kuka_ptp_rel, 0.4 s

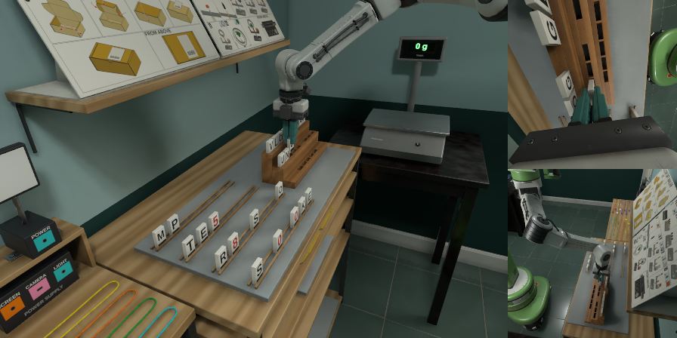R joints 72 95 -124 106 85 -56 -48, 756 -271 128, 0 0 -100, -99 12 0, 9. Torso joints 550. Base. Camera 511 656 520, 33 -83 -46, -94 -35 -4

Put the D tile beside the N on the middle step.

PTP_REL {A1 -0.34, A2 -0.73, A3 -0.37, A4 -0.44, A5 -0.67, A6 0.18, A7 0.33}
GRIP(0.0)
